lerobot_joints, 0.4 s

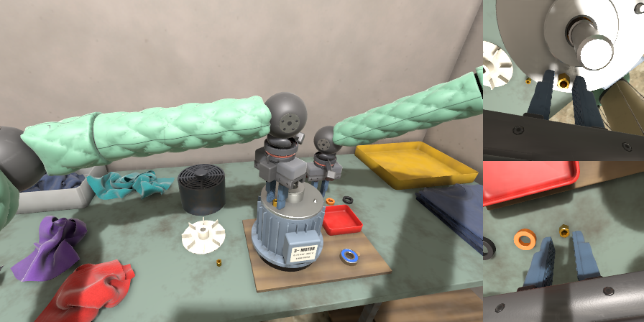R joints -39 121 14 111 105 -56 44, 667 -523 49, 0 0 -100, 22 97 0, 23. L joints 93 2 -83 107 95 -95 -147, 526 -270 206, 0 0 -100, -95 -31 0, 23. Torso joints 624. Camera 147 -39 568, 81 -31 -50, -36 -93 0
{"right_j1.pos": -38.6, "right_j2.pos": 121.2, "right_j3.pos": 14.1, "right_j4.pos": 110.8, "right_j5.pos": 105.0, "right_j6.pos": -55.9, "right_j7.pos": 43.7, "right_grip.pos": 21, "left_j1.pos": 93.3, "left_j2.pos": 2.0, "left_j3.pos": -83.3, "left_j4.pos": 107.0, "left_j5.pos": 94.7, "left_j6.pos": -95.5, "left_j7.pos": -146.8, "left_grip.pos": 21, "t1.pos": 623.8}

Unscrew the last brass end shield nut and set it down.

{"right_j1.pos": -38.6, "right_j2.pos": 121.3, "right_j3.pos": 14.1, "right_j4.pos": 110.7, "right_j5.pos": 105.0, "right_j6.pos": -55.9, "right_j7.pos": 43.7, "right_grip.pos": 21, "left_j1.pos": 93.3, "left_j2.pos": 2.0, "left_j3.pos": -83.3, "left_j4.pos": 106.8, "left_j5.pos": 94.7, "left_j6.pos": -95.5, "left_j7.pos": -146.9, "left_grip.pos": 0, "t1.pos": 623.8}
